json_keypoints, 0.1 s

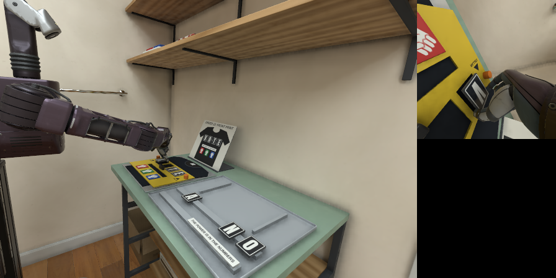R 562 210 833, 41 3 -91, -6 100 1, 28, tips 13 12 105, 12 66 105, 6 38 53, -8 36 47, -18 35 42. Camera 180 -808 1186, 53 82 -21, 84 -53 6
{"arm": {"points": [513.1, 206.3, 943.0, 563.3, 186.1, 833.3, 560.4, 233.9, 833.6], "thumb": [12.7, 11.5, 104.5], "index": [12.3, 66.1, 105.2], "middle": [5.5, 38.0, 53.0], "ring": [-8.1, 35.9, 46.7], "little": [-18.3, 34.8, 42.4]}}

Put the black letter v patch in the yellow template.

{"arm": {"points": [513.1, 207.2, 940.7, 562.8, 194.7, 830.9, 560.8, 227.0, 831.1], "thumb": [13.7, 23.6, 102.5], "index": [13.4, 54.7, 103.5], "middle": [5.5, 38.0, 52.9], "ring": [-8.2, 36.0, 46.4], "little": [-18.1, 34.8, 42.4]}}
